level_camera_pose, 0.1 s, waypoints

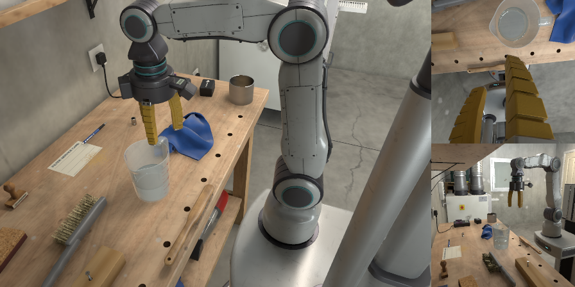R -127 442 573, 0 100 0, 21 0 98, 58. Camera 1601, 0 64 77, 100 1 0
R468610393500600500521500598058

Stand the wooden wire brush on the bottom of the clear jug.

R472624380500600500509500600056
